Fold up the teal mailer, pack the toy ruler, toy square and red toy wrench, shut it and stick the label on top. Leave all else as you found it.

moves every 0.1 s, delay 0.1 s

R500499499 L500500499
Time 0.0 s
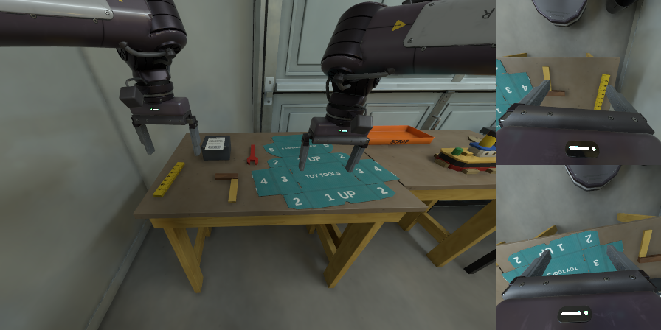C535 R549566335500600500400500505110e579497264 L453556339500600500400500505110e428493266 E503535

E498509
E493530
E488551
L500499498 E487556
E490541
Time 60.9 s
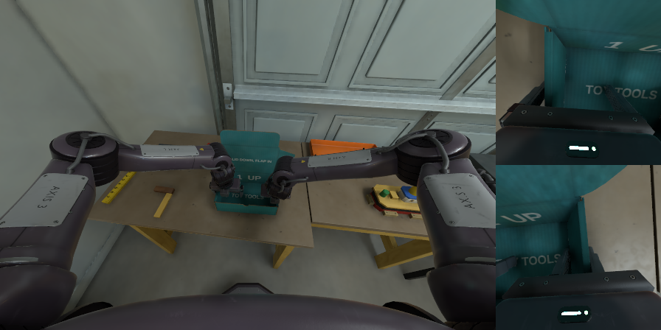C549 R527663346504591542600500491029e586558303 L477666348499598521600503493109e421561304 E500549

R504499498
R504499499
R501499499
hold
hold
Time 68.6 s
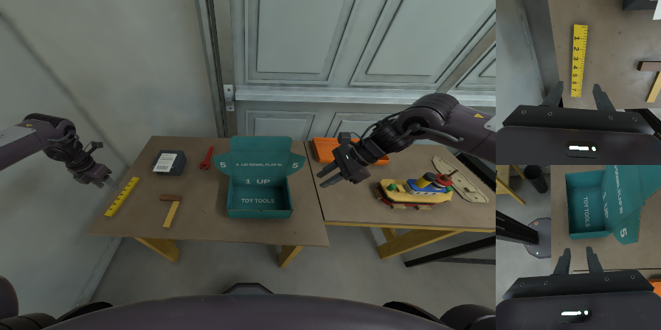C549 R563613328450587500500500600030e627542260 L359645339500600500599500484058e382549272 E500549

R554500520500500500500 L502515495
R539500526e490488522
R519500516
R505499504
L500498498
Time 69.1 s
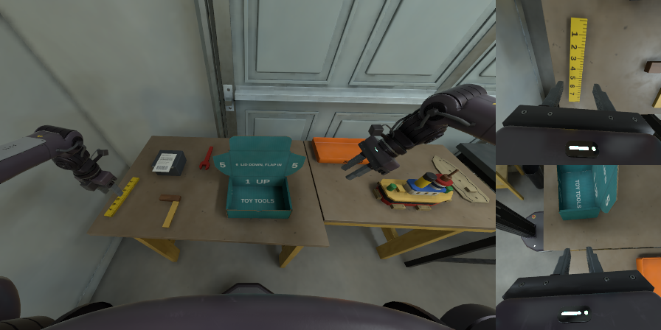C550 R583613336450586500499500600030e625541261 L359652338500600500599500484058e381552271 E500549

hold
hold
R500500500
L500499500
R500500500
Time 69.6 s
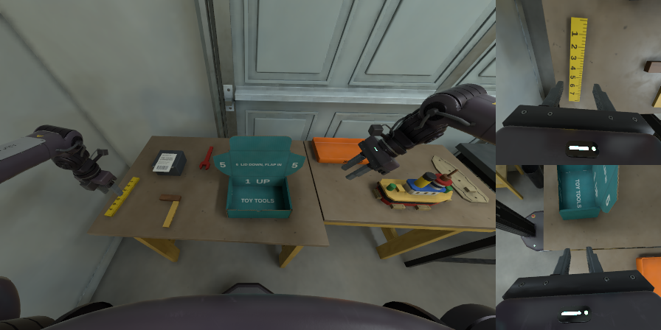C549 R583613336450587500499500600030e625541261 L359651338500600500599500484058e381552272 E500549

hold
hold
L501512509
R500499499 L501525519
L502527516
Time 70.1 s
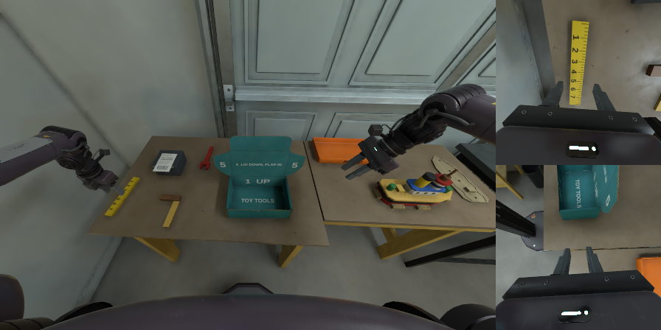C549 R583613337450587500500500600030e625541262 L359655341500600500599500484058e383554275 E500549

L501521507
L500517500
L500514497500500500467
L500508497
hold
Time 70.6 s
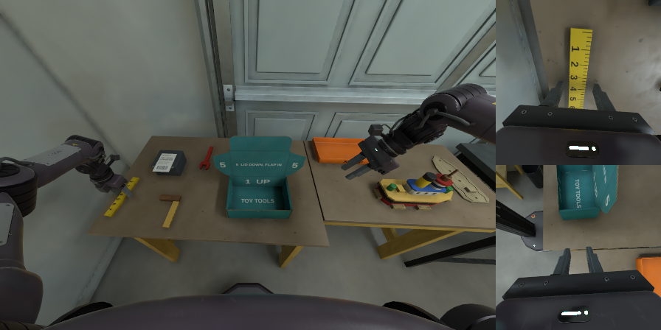C549 R583613336450587500500500600030e625541261 L359666344500600499599500484058e390563283 E500549

hold
hold
hold
hold
hold
L501499498501500500492
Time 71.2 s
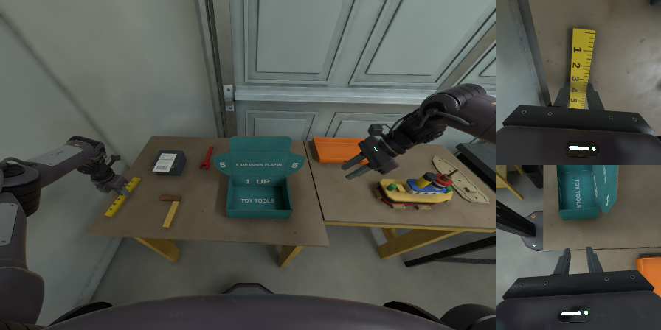C549 R583613336450587500499500600030e625541261 L359666344500600500599500484031e391563284 E500549

L501497498
L500485498
L500470498
L501455498
L504446497499501500500
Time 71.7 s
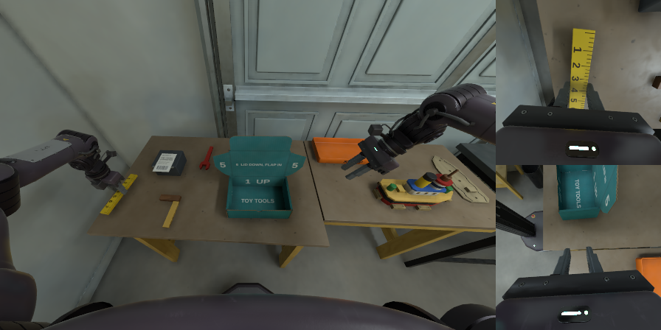C549 R583613336450587500499500600030e625540261 L359657344500600501599500484031e388559281 E500549

L516447494499504500500
L530456492500508500500
L545474489500512500500
L555490486499514500500e494491489
L559498486499515500500e497494494
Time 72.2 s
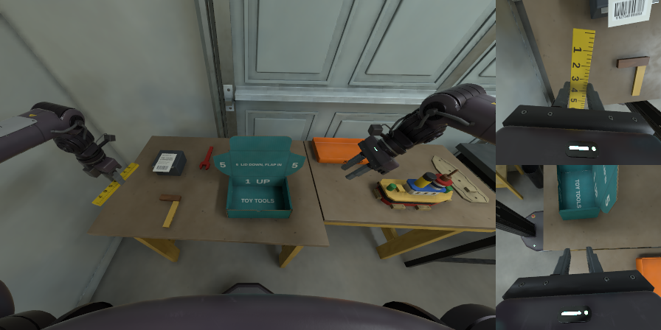C549 R583613337450587500499500600030e625540262 L374636341499600501595501470031e380546271 E500549

L560500486500516499500e500496499
L559500485500516499500
L559499486500516500500
L559500486499516500500
L559500486499516499500
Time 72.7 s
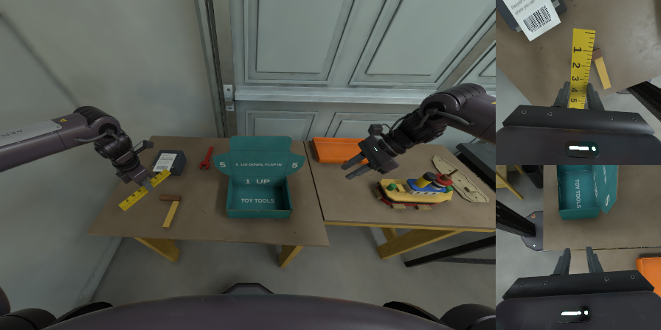C549 R583613337450587500499500600030e625540262 L407636335499600500582501443031e380544269 E500549

L559500486500516499500
L559499487500515499500
L559500488500516500500e522494527
L559500491500516500500e530493532
L560499494500516499500e533495532
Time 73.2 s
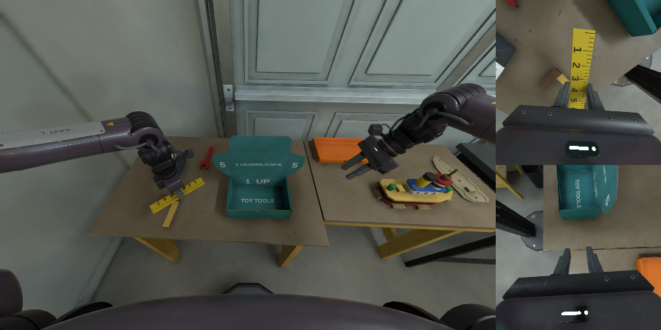C549 R583613337450587500499500600030e625540262 L439636328499600500561501421031e387542279 E500549

L560499496500516499500
L559500497500515500500
L559500498500515500500
L559500499500516499500
L559500499500516499500
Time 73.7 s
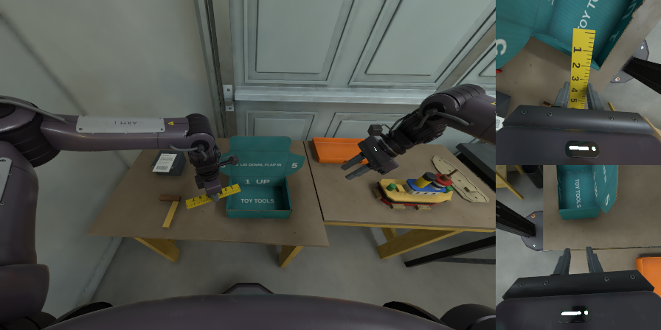C549 R582613336450587500500500600030e625541261 L472636327499600500535500406031e408541296 E500549

L559499500500516499500e554499518
L559499499500516500500e558499514
L559499499501515500500e557501509
L555500499501514499500e554501504
L533500499500509499500e534501501
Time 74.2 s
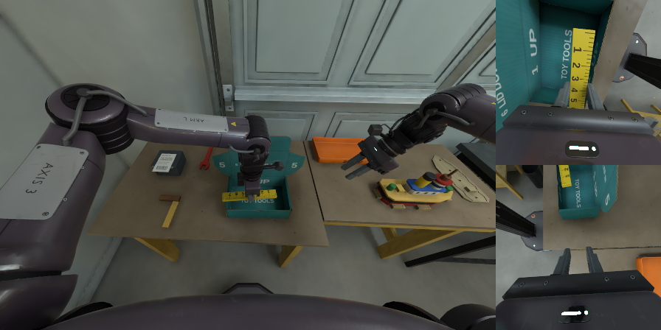C549 R582613336450587500500500600030e624540261 L505636328499600500506500400031e437540305 E500549

L509499499e512501500
Le501501500
L496499499
hold
hold
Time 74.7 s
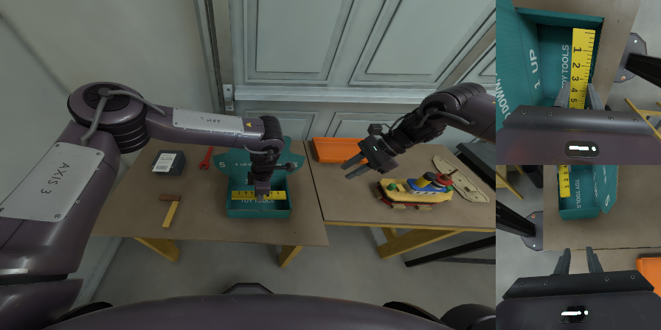C549 R582612336450587500499500600030e625540261 L510636328500600500501500400031e445540306 E500549

hold
hold
hold
hold
L498520500500501500500
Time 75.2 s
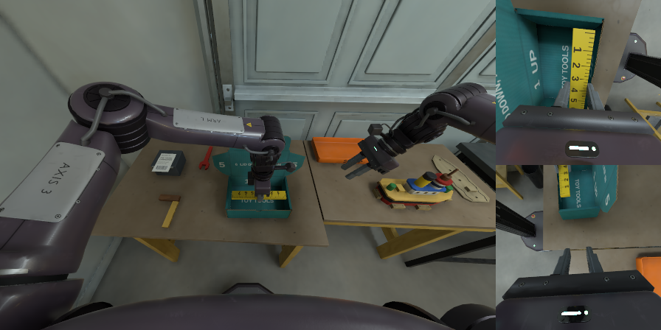C549 R582613336450587500500500600030e624540261 L510636328500600500501500400031e445540306 E500549

L499540501
L500546501
L500542501
L499535499
L498527498
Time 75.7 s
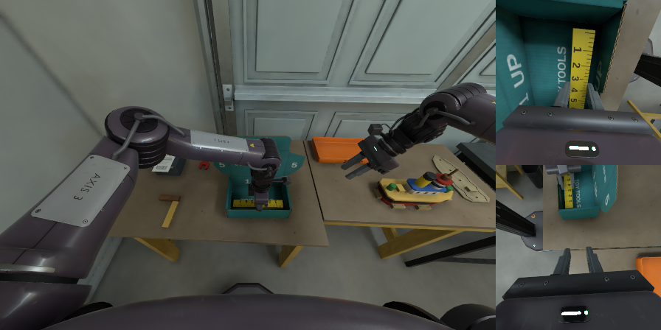C549 R582613336450587500499500600030e624540261 L510657329499600499500499400031e449551306 E500549

L498520498
L499514499501500500511
L499507500
hold
hold
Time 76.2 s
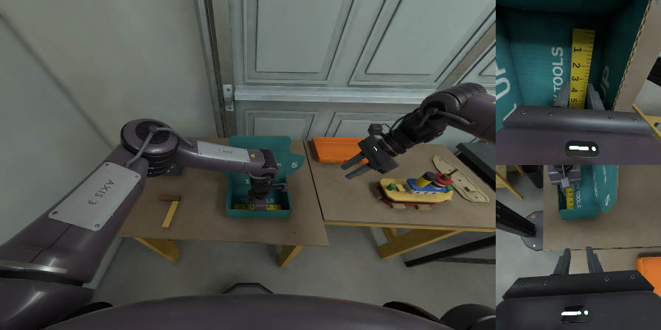C549 R582613337450587500500500600030e624540261 L510665329499600500500500400031e451557306 E500549

hold
hold
L499499498
hold
hold
